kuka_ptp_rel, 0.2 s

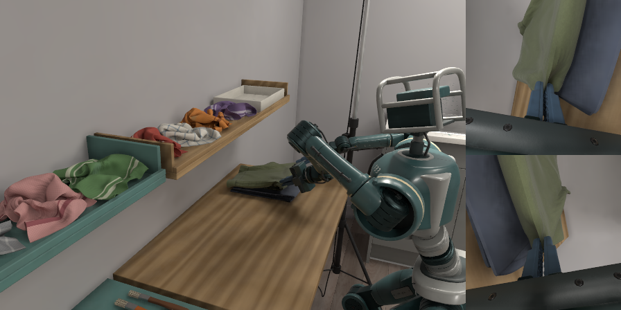R joints 92 82 -99 115 -113 23 -60, 542 -314 883, 80 36 -48, 48 9 87, 5. L joints 120 -6 -123 107 -133 70 44, 502 -78 880, 87 -10 -48, -49 -9 -87, 4. Torso joints 246. Base. Camera -123 1241 1509, 52 -79 -33, -83 -55 1

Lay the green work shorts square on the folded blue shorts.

R: PTP_REL {A1 -0.51, A2 0.94, A3 -0.35, A4 0.68, A5 0.97, A6 0.18, A7 -1.20}
R: GRIP(0.0)
L: PTP_REL {A1 -0.75, A2 -0.28, A3 0.26, A4 0.50, A5 0.17, A6 0.36, A7 0.73}
L: GRIP(0.0)
